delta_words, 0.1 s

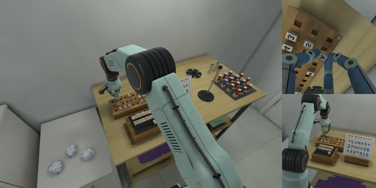R -158 610 567, -4 100 9, -42 -10 90, 12, tips 0 -30 146, 5 2 147, -6 2 147. Base. Camera 705, 0 73 69, 100 0 0

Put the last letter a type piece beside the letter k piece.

R right 15 up 26 near 13 tipaway 0 close 2t500508498i488494492m512495493 B500500500
